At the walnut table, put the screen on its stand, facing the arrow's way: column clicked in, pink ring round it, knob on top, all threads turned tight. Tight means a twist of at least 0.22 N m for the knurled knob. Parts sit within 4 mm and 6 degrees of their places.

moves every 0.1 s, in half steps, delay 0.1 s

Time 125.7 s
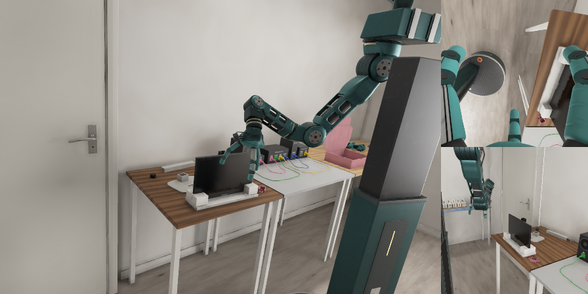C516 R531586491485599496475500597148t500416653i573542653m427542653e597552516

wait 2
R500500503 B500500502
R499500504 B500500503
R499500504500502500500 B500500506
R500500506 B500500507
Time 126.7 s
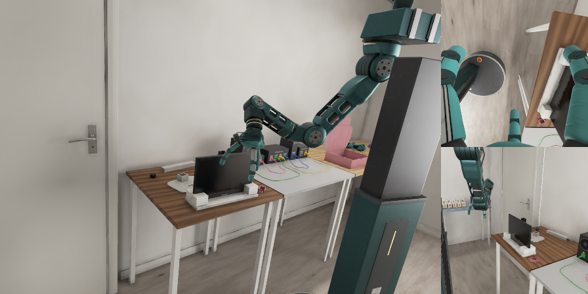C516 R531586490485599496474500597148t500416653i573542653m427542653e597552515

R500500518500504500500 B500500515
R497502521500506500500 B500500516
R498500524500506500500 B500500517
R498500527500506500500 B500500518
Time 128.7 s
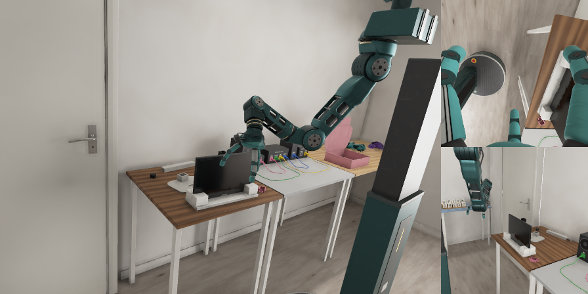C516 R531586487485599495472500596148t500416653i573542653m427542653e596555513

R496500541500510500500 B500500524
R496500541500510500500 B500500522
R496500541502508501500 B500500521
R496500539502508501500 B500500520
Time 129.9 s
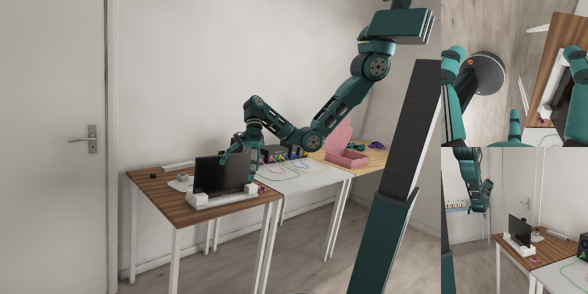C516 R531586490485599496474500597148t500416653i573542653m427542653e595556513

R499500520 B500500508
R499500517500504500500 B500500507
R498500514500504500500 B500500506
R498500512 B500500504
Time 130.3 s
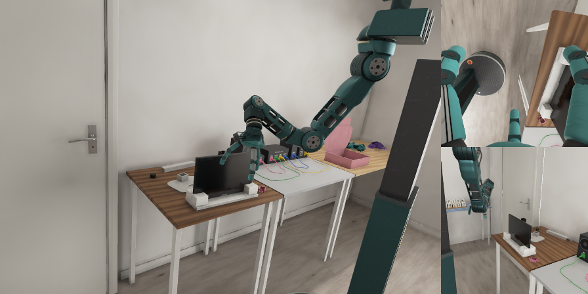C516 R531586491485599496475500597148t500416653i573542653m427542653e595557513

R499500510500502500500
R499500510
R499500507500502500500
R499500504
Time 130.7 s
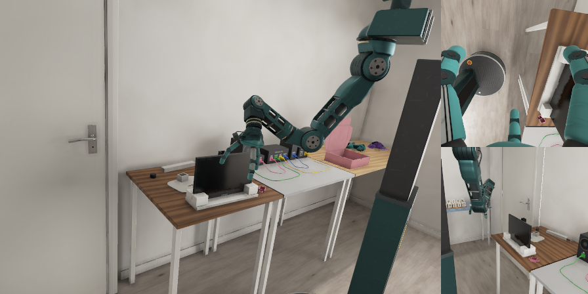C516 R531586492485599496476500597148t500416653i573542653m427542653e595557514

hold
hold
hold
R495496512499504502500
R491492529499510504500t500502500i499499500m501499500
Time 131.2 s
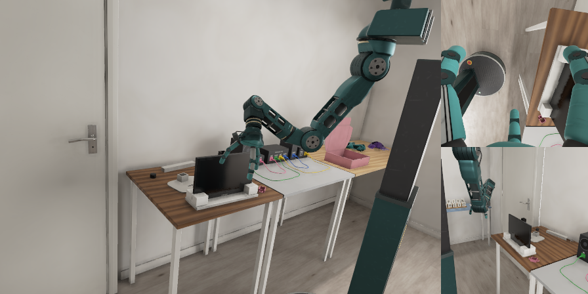C516 R531586493485599496476500597148t500416653i573542653m427542653e595557514

R483484551498518509500t500505502i493496503m507496503
R477478573497526513500t500502500i499499500m501499500
R473472593495532515500t500505501i493496502m507496502
R473468609497536516500t500515503i481489504m519489504
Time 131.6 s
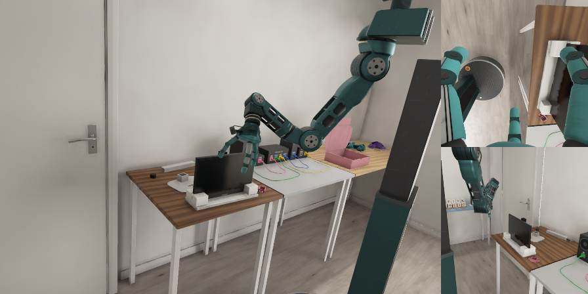C516 R527582505477597497491501600144t500419653i569540654m431540654e597557520

R478464615499538517500t500502499i499500498m501500498
R484464615497538519500t500504501i495497501m505497501
R492464617499538517500t500515501i481489500m519489500
R501464616501538517500t500500499i503502498m497502498
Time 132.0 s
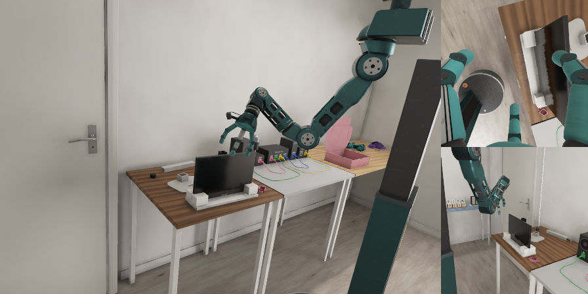C516 R522575530465594502519505598125t500427655i561535655m439535655e599557529

R509464616501536517500t500502499i498499499m502499499
R518464615501534517500t500492497i512507496m488507496
R525464613503534515500
R532464611504534514500t500499498i504502498m496502498
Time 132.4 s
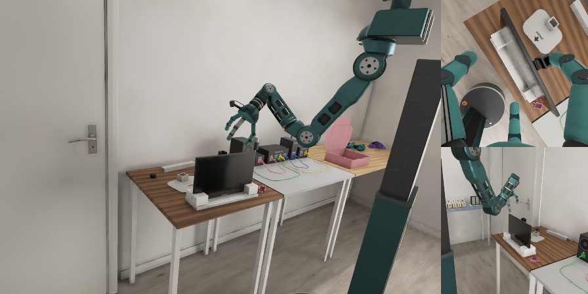C516 R525567555456589513543508590120t500430654i559534654m441534654e603557537

R539464609504534514500
R547464605504534514500t500503500i498499500m502499500
R555466602505534512500
R560466599507532511500t500503500i498499500m502499500
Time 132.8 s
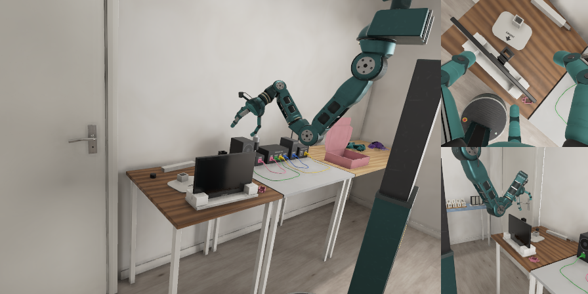C516 R534559578452584526563512577122t500431652i560535653m440535653e609557544

R567466594507532511500t500504501i496498501m504498501
R573466591507532511500t500513501i484491501m516491501
R581468584508532509500t500502500i497498500m503498500
R584468580509530508500t500505500i492495500m508495500
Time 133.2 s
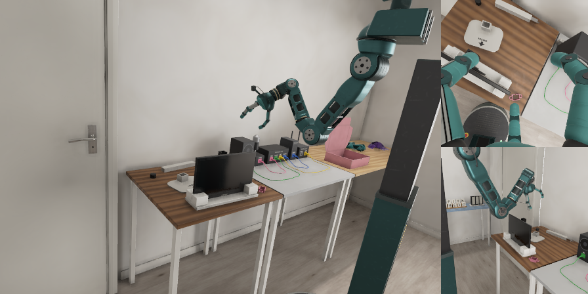C516 R549552599453578541578515561103t500439653i551530654m449530654e616558549

R590470574508530506500t500517499i478487497m522487497
R595470568508530506500t500499499i501501499m499501499
R600470562508532506500t500496499
R602470556509532505500t500496500i509505500m491505500
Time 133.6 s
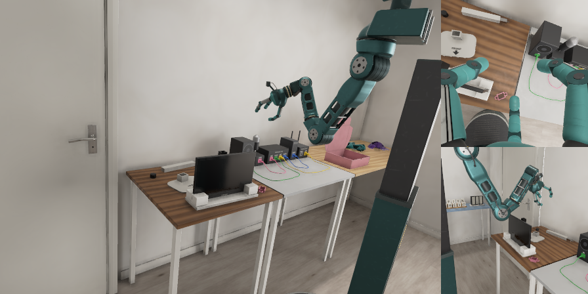C516 R569545614460573555589516543086t500445653i543525653m457525653e624558553

R606472548507530504500t500499500i504502500m496502500
R611474542509530502500t500503500i499500500m501500500
R614474536509532502500t500503500i495497500m504497500
R612476529507530501500t500502500i498499500m502499500
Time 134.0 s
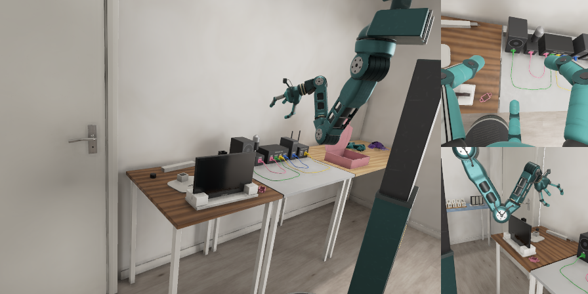C516 R593539624471568567596517524098t500443653i550529653m451529653e633558554

R600478522507526501500t500505500i494496500m507496500
R585482514506524500500t500510499i489493499m512493499
R562486511504518501500t500501500i499499500m501499500
R539492507503510500500t500497500i504502500m495503500
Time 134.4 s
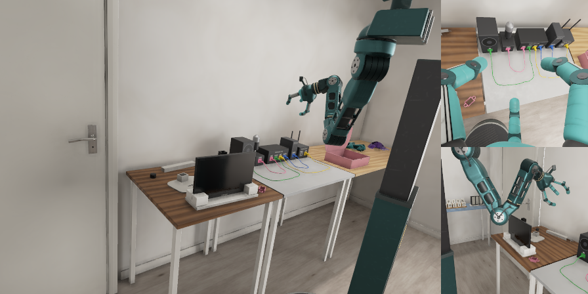C516 R613534628484565574598518506078t500451652i541523652m460523652e640558555

R519496503m493504500
R504498501501502498500
hold
hold
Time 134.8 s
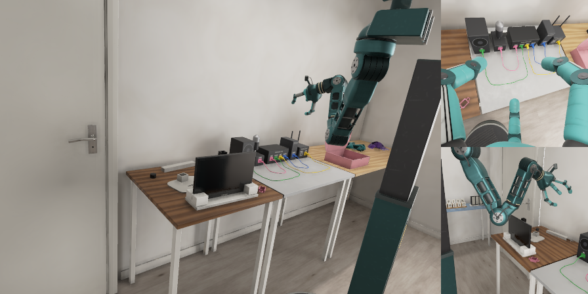C516 R617533629486564575598517503091t500446652i546527653m453527652e640558555

hold
hold
B500500502
B501500508
B502500517
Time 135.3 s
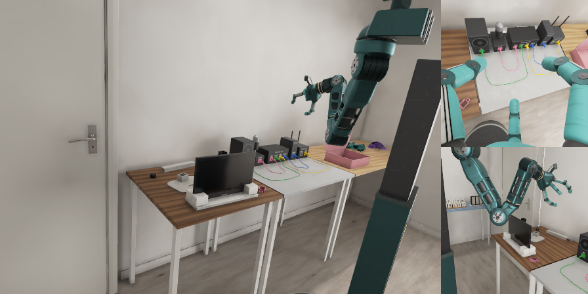C516 R616533629486564575598517504091t500446652i546527653m453527652e640558555

B504500526
R496500499 B505500534
B506500541
B507500549
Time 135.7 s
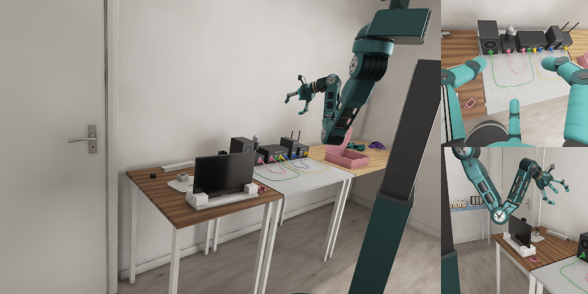C516 R602533626479564574598517513091t500446652i546527653m453527652e633558555

B508500556
B509500563
R498500499 B510501568
B511501572
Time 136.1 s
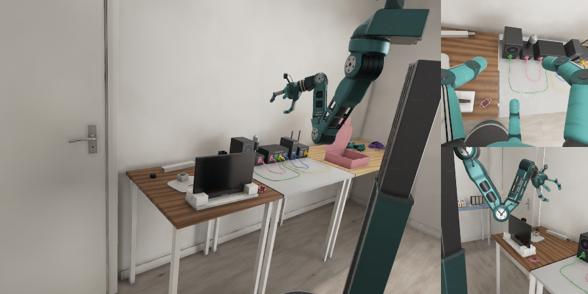C516 R578533617466564569594517531091t500446652i546527653m453527652e621558552

B512501576
B512501580
R498500499 B512501583
B512501584
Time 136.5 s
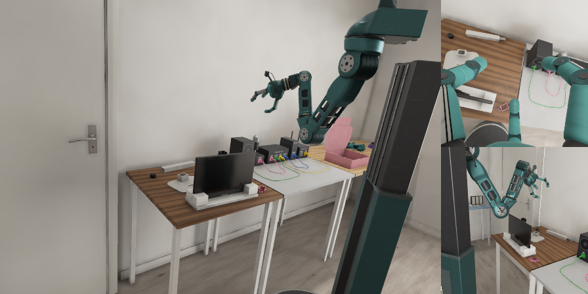C516 R549534599451564559584517551091t500446652i546527653m453527652e606558546

B512501585
B512501585
B512501583
B512501581
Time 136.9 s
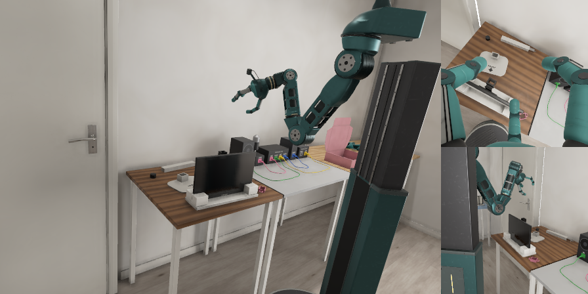C516 R523534573438564545569517571091t500446652i546527653m453527652e592558536

B512501578
B511501574
B510501569
B509501564
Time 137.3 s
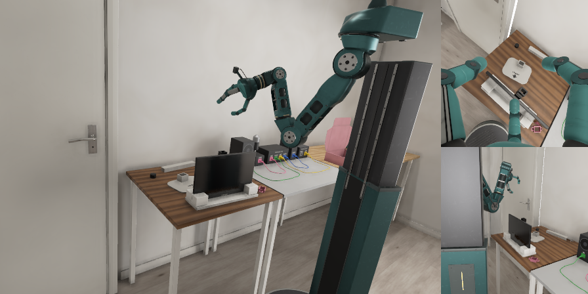C516 R507534545429564530551517584091t500446652i546527653m453527652e582558524

B509501558
R502500501 B508500551
B506500543
R500500503 B505500536
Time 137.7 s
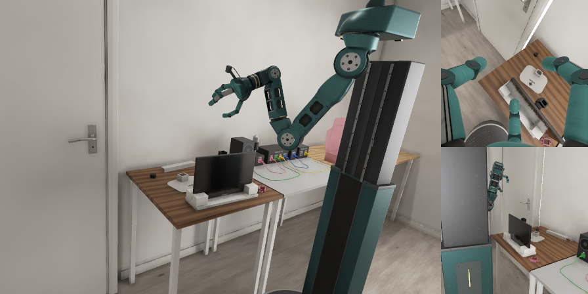C516 R499534523426564519538517591091t500446652i546527653m453527652e577558514

B504500528
B503500520
B502500511
R500500503 B502500504
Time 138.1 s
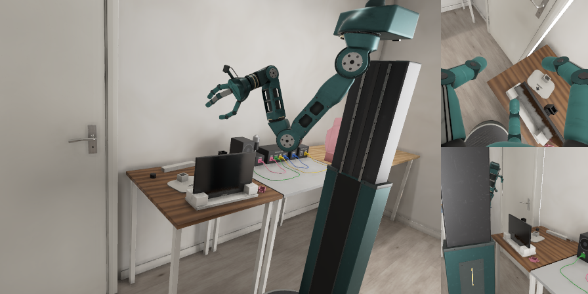C516 R497534515425564514532517593091t500446652i546527653m453527652e575558510

B506500500
B513500501
B522500502
R494502495 B530500503
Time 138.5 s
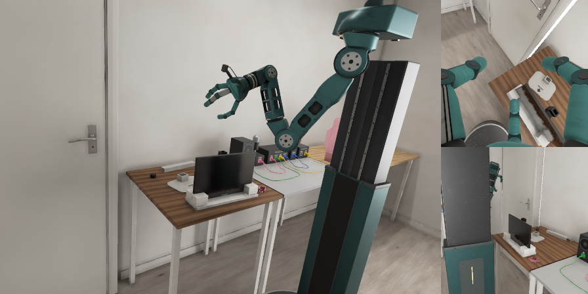C516 R494533513424564513531518593091t500446652i546527653m453527652e571558508

B537500504
B544500505
B550500506
B556501507
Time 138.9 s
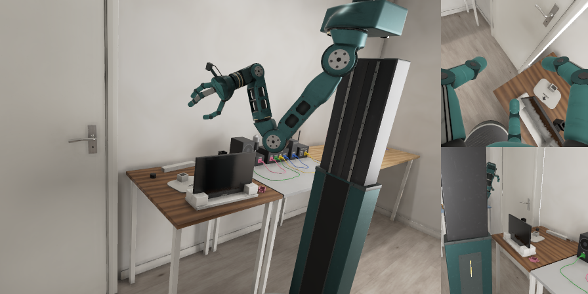C516 R477533501424564512530517594091t500446652i546527653m453527652e555558498

B560501508
B564501507
B568501507
B571501508
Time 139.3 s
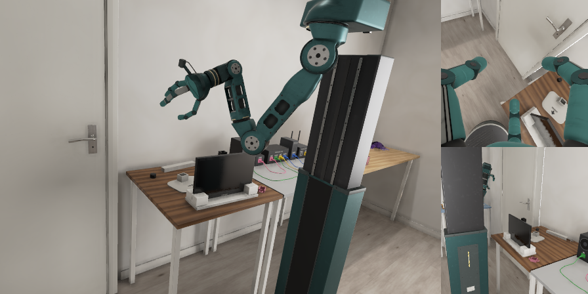C516 R454533483424564510527517595091t500446652i546527653m453527652e532558482

B572501507
B573500507
B573500508
B572501509
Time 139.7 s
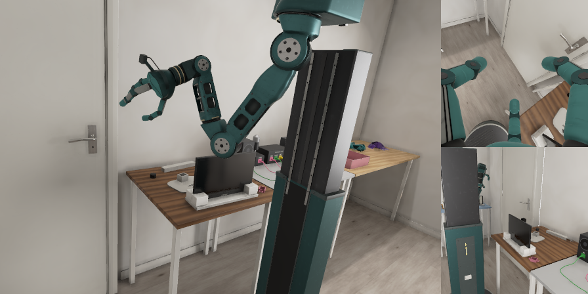C516 R428534464424564509526517595091t500446652i546527653m453527652e505558464

B570501510
B568501508
B565500507
B560500506
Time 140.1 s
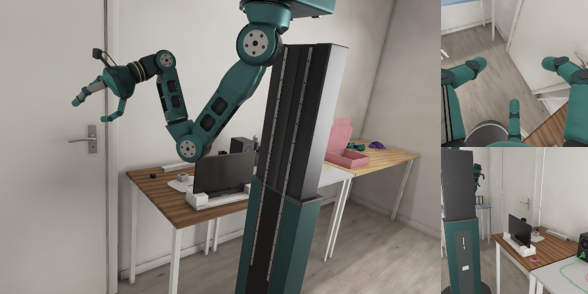C516 R403534443424564507523517596091t500446652i546527653m453527652e481558446

B555500506
B549500507
B543500506
B536500505
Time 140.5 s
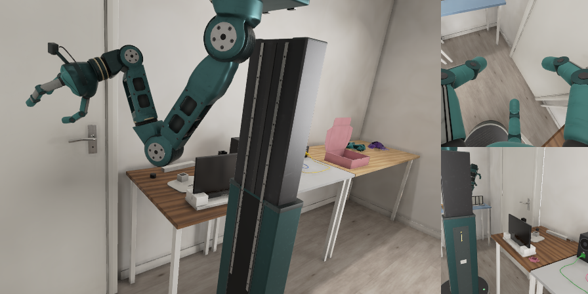C516 R386534429424564506521517596091t500446652i546527653m453527652e464558433

B529500504
B522500503
B514500502
B506500501
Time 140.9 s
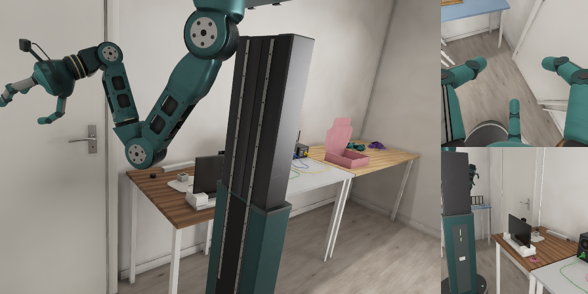C516 R378534421424564505521517596091t500446652i546527653m453527652e456558427

hold
hold
B501500499
B502500496
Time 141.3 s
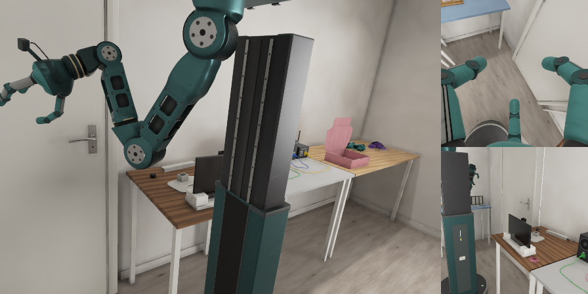C516 R378533422423564505520517596091t500446652i546527653m453527652e455558426

B505500492
B507500487
B510500481
B512500476
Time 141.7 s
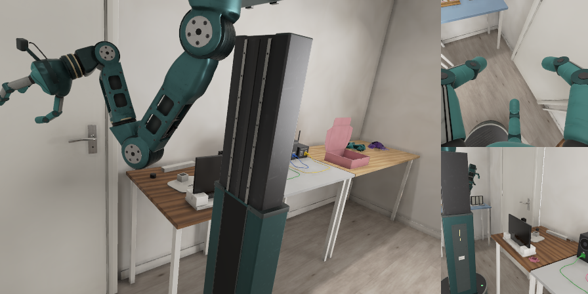C516 R376534425424564507524517596091t500446652i546527653m453527652e453558427

B514500472
R499500502 B516500468
B519499464
B522499459
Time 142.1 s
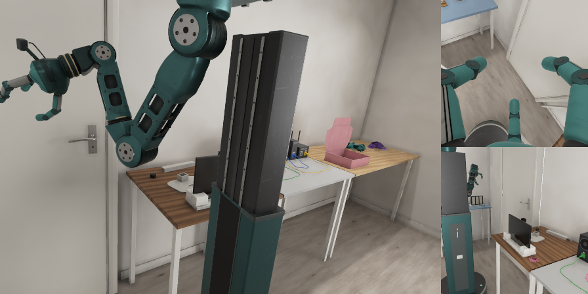C516 R371533433425564514532517593091t500446652i546527653m453527652e448558428

B524499455
B526499452
B528499448
B529498444
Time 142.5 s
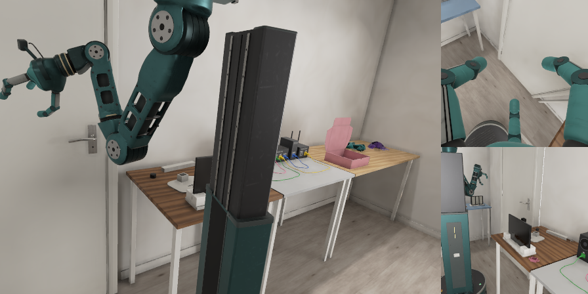C516 R364533447427564525545517588091t500446652i546527653m453527652e440558431

B531498439
B533498437
B535498435
R499502502 B537498431
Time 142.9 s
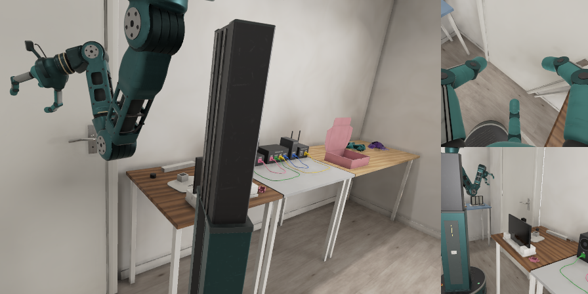C516 R358533467433564538561517578091t500446652i546527653m453527652e430558437

B539497428
B540497425
B541497423
B542497421
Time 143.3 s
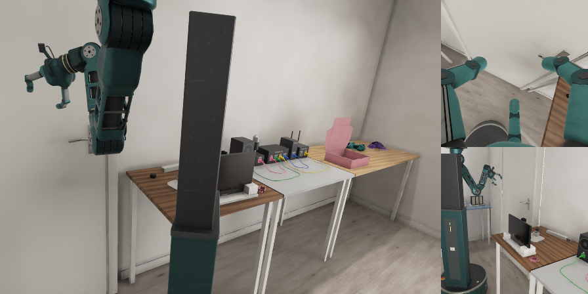C516 R356534491443564552576517562091t500446652i546527653m453527652e420558446

B543496419
B544496417
B545496416
R500500503 B545496416
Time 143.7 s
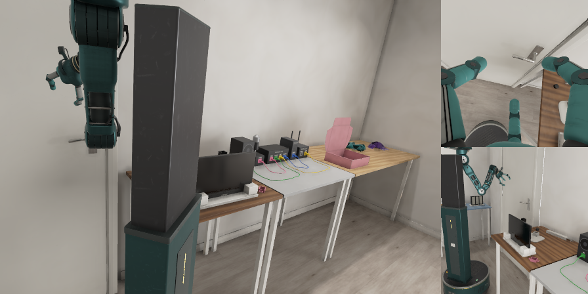C516 R361534517458564564589517541091t500446652i546527653m453527652e411558458

B546496415
B547496414
B547496413
B546495412
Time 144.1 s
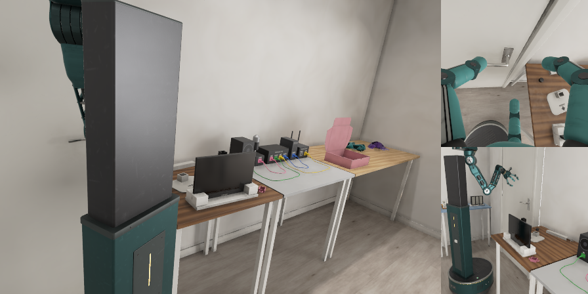C516 R372533543476564573597517517091t500446652i546527653m453527652e405558473

B546495412
B547495414
B546496416
B546495415
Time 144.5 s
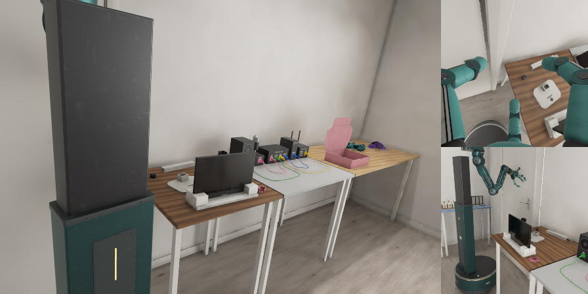C516 R390534566496564577598517491091t500446652i546527653m453527652e404558489

B545495415
B545496417
B544496420
B543496420
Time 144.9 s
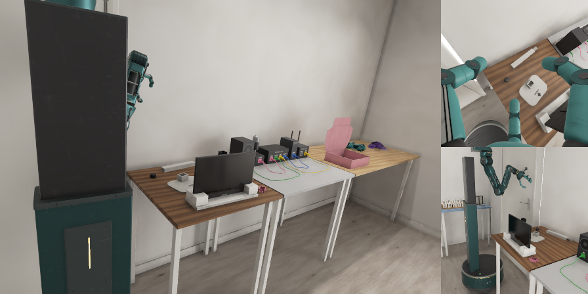C516 R412534582515564575593517466091t500446652i546527653m453527652e406558505

B542496422
B540496426
B539496428
B538496432
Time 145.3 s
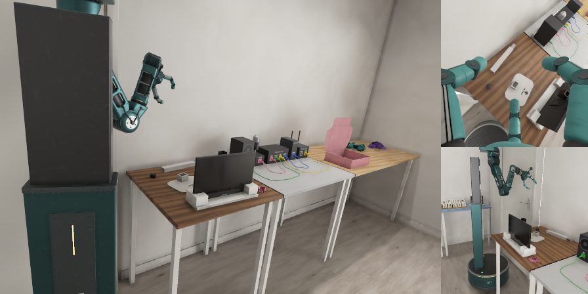C516 R437534592533564569582517445091t500446652i546527653m453527652e412558518

B537497436
R500500500 B535497440
B533497442
B531497446
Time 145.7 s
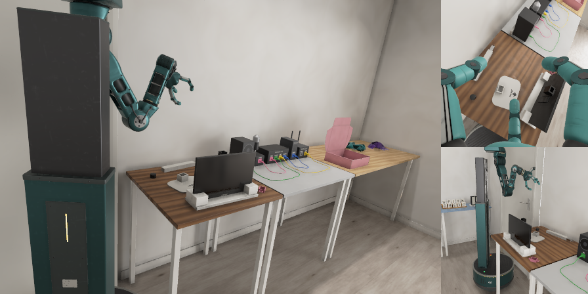C516 R459534595546564561569517430091t500446652i546527653m453527652e420558528

B529498451
B527498455
B525498458
B523499462
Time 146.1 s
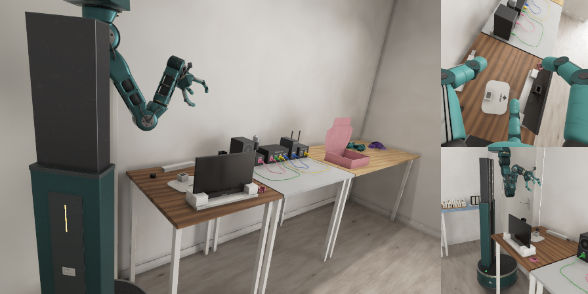C516 R477534594556564553557517419091t500446652i546527653m453527652e427558534

B521499468
R497498500 B519499470
B517499472
B515499476
